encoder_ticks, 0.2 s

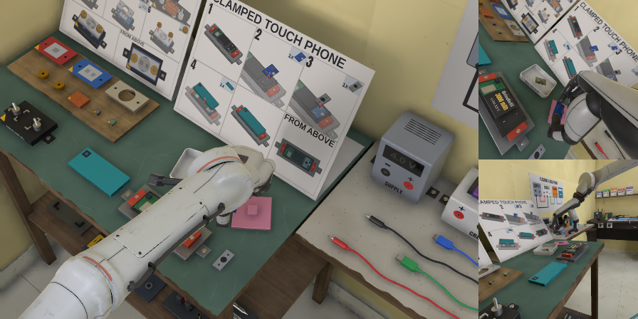R joints -17 3 106 8 44 -43, 590 233 59, 0 0 -100, 80 60 0, 19, tips 24 38 154, 24 94 156, 9 63 91, -14 60 81, -31 58 74. Torso joints 274. Camera 179 -301 1050, 39 48 -78, 78 -63 0
1853,2077,3256,2143,2545,1560,19,24,38,154,24,94,156,9,63,91,-14,60,81,-31,58,74,274

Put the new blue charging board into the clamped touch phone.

1790,2020,3318,1998,2505,1823,4,24,42,153,24,91,155,9,63,91,-14,59,81,-30,58,74,274
